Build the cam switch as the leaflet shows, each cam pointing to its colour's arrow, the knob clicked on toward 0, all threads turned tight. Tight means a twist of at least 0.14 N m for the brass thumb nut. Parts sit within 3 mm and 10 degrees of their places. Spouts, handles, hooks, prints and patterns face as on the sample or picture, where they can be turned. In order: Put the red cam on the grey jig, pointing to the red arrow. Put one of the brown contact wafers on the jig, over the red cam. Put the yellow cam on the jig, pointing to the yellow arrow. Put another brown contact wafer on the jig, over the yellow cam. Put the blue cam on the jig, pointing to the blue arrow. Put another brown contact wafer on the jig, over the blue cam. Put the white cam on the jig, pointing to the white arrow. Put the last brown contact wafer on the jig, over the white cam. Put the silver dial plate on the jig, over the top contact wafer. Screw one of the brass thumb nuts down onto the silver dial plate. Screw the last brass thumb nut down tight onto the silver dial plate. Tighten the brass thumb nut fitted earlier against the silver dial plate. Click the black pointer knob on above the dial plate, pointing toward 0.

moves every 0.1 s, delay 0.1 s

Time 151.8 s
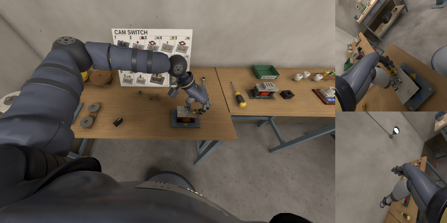C556 R624514283480504598598500520096t515488623i521606624m504606625r487607622l472604602e619580188 L530609331500600500403500526028t515475624i524432625m506432625r490459563l478460557e430546335 E514556

L500500497499467500500r500500502e496491499
L499500498500467500500t502501500
L500501500500464500500t501501500r500501501l501500501
L501501500500462500500l501500501
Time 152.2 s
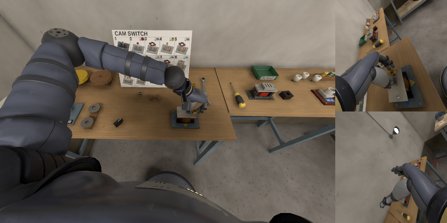C556 R624516283480504598598500520096t515488623i521606624m504606625r487607622l472604602e618581187 L529611330499600500403499476028t515475624i524432625m506432625r490459565l478460559e429541335 E514556

L502499501501458500500
L502499501501453500500e531509504
L502500500500449500500
L502499500500447500500e548508502
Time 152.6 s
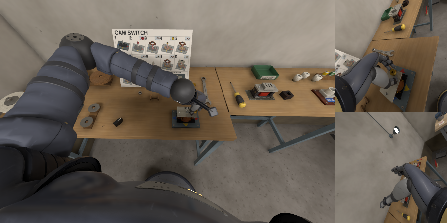C556 R624514283480504598598500520096t515488623i521606624m504606625r487607622l472604602e619580187 L530609330500600500437500422029t515475624i524432625m506432625r490460566l479460559e436544336 E514556

L502500501501452500500
L501504500501466501500
L500506499500479501500t500493500i499507500m500506500
L499503500500488501500t500495500i500504500m501503500e511502499
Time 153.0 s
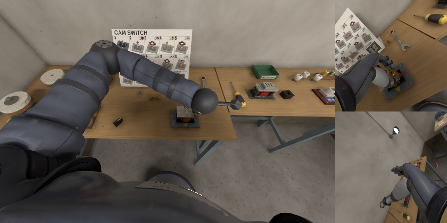C556 R624515283480504598598500520096t515488623i521606624m504606625r487607622l472604602e618580188 L530610330500600500493500400028t515475624i524432625m506432625r490460566l479460559e453549336 E514556

L499501500500497501500t500490498i499505499m500504499r500500499l500500499
L500500500500508500500t501483494i499507497m500507497r500500497l500500497
L500500499500521500500t503474490i498513496m499513495
L499500500500536500500r500500497l501500498e465489503
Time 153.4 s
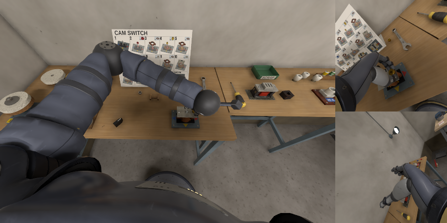C556 R624515283480504598598500520096t515488623i521606624m504606625r487607622l472604602e618581187 L530611330500600500490500400014t515466623i523438624m506436624r490460564l478460557e455550336 E514556

L498500500499547500500t502478491r500500497l501499498
L498500500499551500500l501499498
L499500500500551500500r500500497l500500498e457490497
L499500500500547500500l500500498e469483496
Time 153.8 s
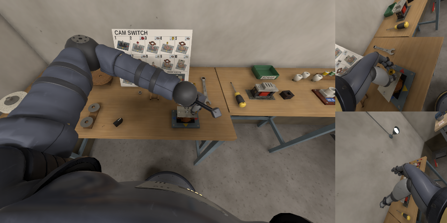C556 R624515283480504598598500520096t515488623i521606624m504606625r487607622l472604602e619581187 L530611330499600500429499429012t517465623i524439625m505437624r490460561l479460555e439546337 E514556

L499500500499543500500t500479491r500499497l500500498e481478496
L499500500499538499500
L499500501500533499500l500499498
L500500501500530500500t499480492i498510496r500499499
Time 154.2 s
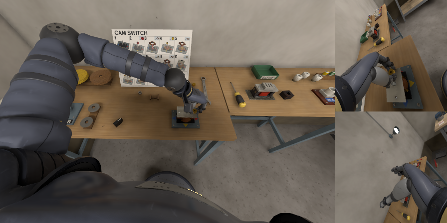C556 R624515283480504598598500520096t515488623i521606624m504606625r487607622l472604602e618581187 L529611330500600500402499483012t517465623i524439625m505437624r490459558l478460552e430538335 E514556

L500500501500530500500t498487496i499506498m501508497r500499499e500514501
L501499501500533499500t498484494i499508497m501509496r500499499l500499499e497537502
L500499501500536500500t499480492i499509497m500510496r500499499e504549502
L499500501500540500500t500477490m500511495r499498499
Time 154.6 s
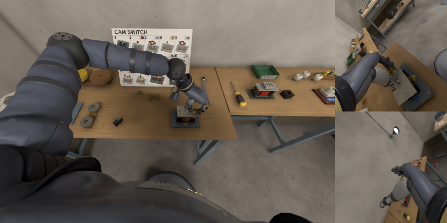C556 R624514283480504598598500520096t515488623i521606624m504606625r487607622l472604602e619580188 L529610331500600500404500529013t516466623i524440624m506437624r490458556l478458551e430544335 E514556

L500500501500546500500i498509497
L501500501500551500500t500478491
L501500501500553500500i497510496
L501500500500553501500e553500499
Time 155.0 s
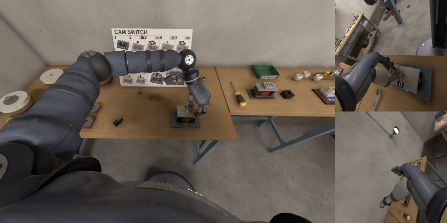C556 R624514283480504598598500520096t515488623i521606624m504606625r487607622l472604602e619580188 L529610331501600500445500584012t516465623i524439625m506437624r489457556l478458551e440556336 E514556

L501500500500552501500e552492496
L502499500501553501500e552489493
L502499500501553501500
L501499499501546501500e538494490
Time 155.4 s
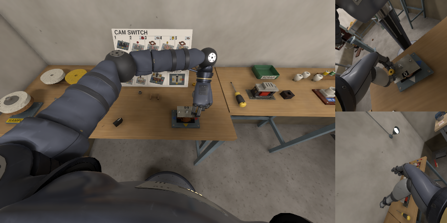C556 R624514283480504598598500520096t515488623i521606624m504606625r487607622l472604602e619580188 L530611331501600500520500598012t516465623i523439624m506437624r489457556l478458551e462555335 E514556

L501499499500533501500
L501499499501520501500
L500499499501509501500
hold
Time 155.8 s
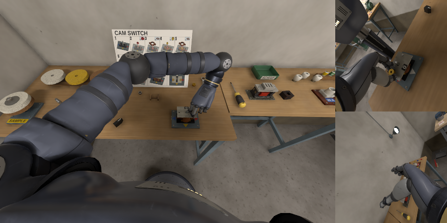C556 R624515283480504598598500520096t515488623i521606624m504606625r487607622l472604602e618581187 L530612331500600500558500581013t516465623i523439624m506437624r489457556l478458551e473554331 E514556

Lt498478491
hold
L500498499501499500500t499488496i499506499m500507498
L500495499501495500500t500499500i500501500m500501500
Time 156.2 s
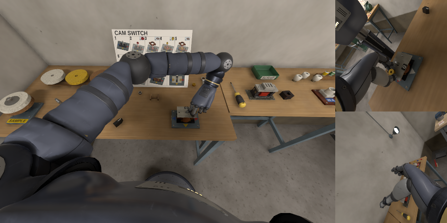C556 R624515283480504598598500520096t515488623i521606624m504606625r487607622l472604602e618581187 L530612331500600499559500581013t516466623i523439624m506437624r489457556l478458551e474554331 E514556

L500494499501482500500t500501500i500499500m500499500e490497505
L499495499501464501500t500502499i500498499m500498499e474500508
L498497499500451501500t500503499i500497499m500496499e460504510
L498500500500446500500
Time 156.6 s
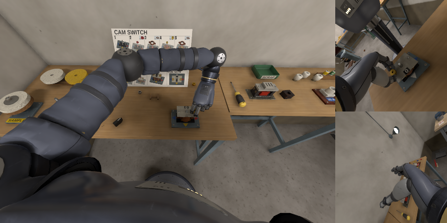C556 R624514283480504598598500520096t515488623i521606624m504606625r487607622l472604602e619580188 L530609331500600501525499597018t516469623i524436625m506435624r489457556l478458551e468553333 E514556

L498501500500445499500m500499500e446505507
L498500499500445499500t500503501i500499501m500500501r500502504l501502503
L498500498500446500500t499504501i500498501m500499501r500501503l500501503e448495501
L499501498500446500500r500502507l501503504
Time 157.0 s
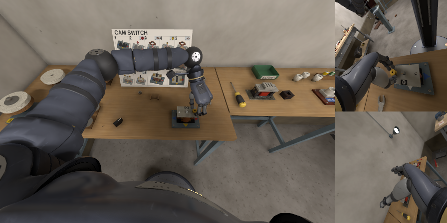C556 R624515283480504598598500520096t515488623i521606624m504606625r487607622l472604602e619580187 L530609331500600500455499589023t516471623i524434625m506433624r490457557l478458551e446555336 E514556

L500500499500449499500i500498500r500500504l501501505e462478497
L500500499500457499500r500500504l500500503e476471497
L499500499500464500500t500501500r500500502l500500503
L500501499500467500500r500500502
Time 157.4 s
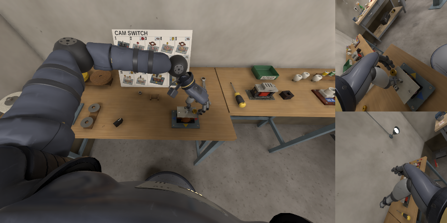C556 R624515283480504598598500520096t515488623i521606624m504606625r487607622l472604602e619581187 L530610331499600500404499529027t515474624i524431625m506431625r490459563l478460557e431547336 E514556

L500500499500468500500e501467497
L500500499500470500500t500502501r500501501l501500501
L500500498500471500500
L500500498500468500500r500501501
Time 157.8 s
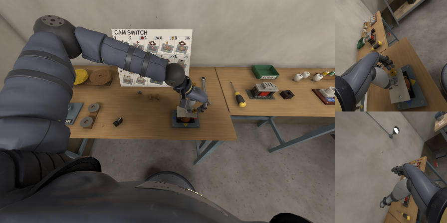C556 R624514283480504598598500520096t515488623i521606624m504606625r487607622l472604602e619580188 L529609330499600500401499484028t515475624i524431625m506431625r490459565l479461559e430534335 E514556

L501500500500462500500
L502500501500458499500e520510504
L502499501501453499500t500499500
L502499500501448500500e544507503
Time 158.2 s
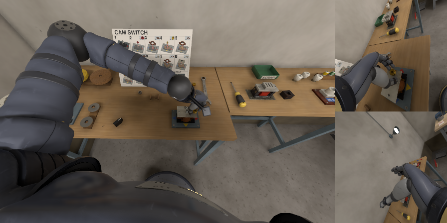C556 R624514283480504598598500520096t515488623i521606624m504606625r487607622l472604602e619580187 L530609330500600499426500433029t515476625i524431625m506431625r490460566l479461559e435537336 E514556

L502500500500445500500
L502500501500446501500e551509498
L501503500500459501500
L500505500500473501500t500496500i500502500m500503500
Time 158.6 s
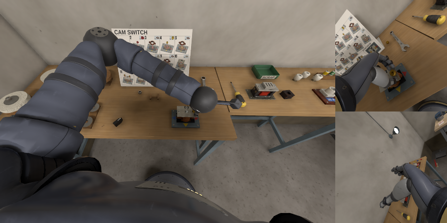C556 R624514283480504598598500520096t515488623i521606624m504606625r487607622l472604602e619580188 L531609330501600500494500400029t515475625i524431625m506431625r490460566l479461559e454541336 E514556

L499504500500484501500t500489500i500511500m500511500
L499502500500493501500t501491498i500503499m500503499
L499500499500504500500t502477492i498509497m500509496r500500497l500500498
L500500499500515500500t504466483i497513494m499515492
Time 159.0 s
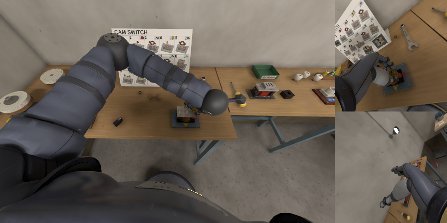C556 R624514283480504598598500520096t515488623i521606624m504606625r487607622l472604602e619580188 L531610330500600500513500401016t515468624i524437625m506436625r490460566l479461559e461544335 E514556

L499500500500528500500t503475489i498512496m499513494r500500497l501500497e477490503
L499499501500539500500t503474488i499514495m499515493r500500497
L499499501499545500500t502470485i498517494m500517492l501499498
L499499500499546500500t499474488i498514495m501514494r500500497l500500498e457491500
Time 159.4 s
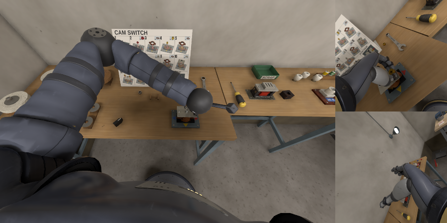C556 R624514283480504598598500520096t515488623i521606624m504606625r487607622l472604602e619580188 L530611330500600500468500405011t518464623i524438624m505438624r490460562l479461556e452541336 E514556

L499499500500547499500t499470485i498515494m501515493l500500498
L499499500500547499500t500467482i497517493m500517492r500499497l500500498e464489496
L499500500500545500500t498472487i497513496m500515494r500499497l500499498
L500500499500543500500t497475489i497512496m500513494l500499498e492472494
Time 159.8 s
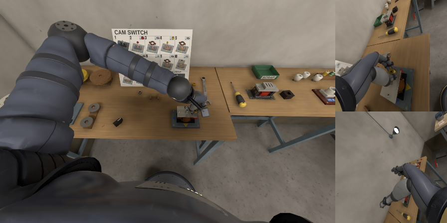C556 R624514283480504598598500520096t515488623i521606624m504606625r487607622l472604602e619580187 L530611330499600500415499448011t519464623i524438624m505437624r490460558l479460553e435538336 E514556

L500499500499535499500t498471486i498515494m500515493r500499498
L500499500500525499500t498470485i498516494m500517492l500499499
L501499500500515499500t496475489i498513496m500514494r500499499l500499499
Lt497471486i497514495m500515493r500498499
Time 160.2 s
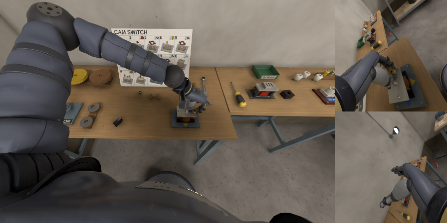C556 R624514283480504598598500520096t515488623i521606624m504606625r487607622l472604602e619580188 L529611330500600500400500491011t518464623i524439624m506438624r490459556l478459551e433528334 E514556

Lt498467483i497516494m499517492
Lt498465481i497517493m500518491
Lm500518491
L500499500500506500500
